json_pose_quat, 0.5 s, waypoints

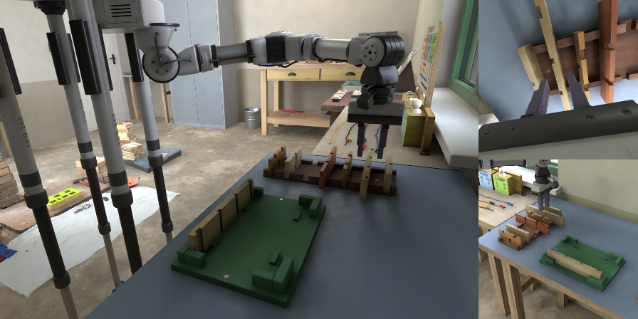R 787 -245 78, -1 0 -100, -92 39 1, 32. Base. Camera 520 -923 320, -6 94 -35, 100 5 -4
{"arm": {"position": [0.787, -0.245, 0.078], "rotation": [0.002, 0.551, -0.835, -0.002], "gripper": 0.032}, "base": [0.000, 0.000, 0.000]}

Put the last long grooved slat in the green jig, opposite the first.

{"arm": {"position": [0.784, -0.245, 0.033], "rotation": [0.001, 0.551, -0.834, -0.002]}}
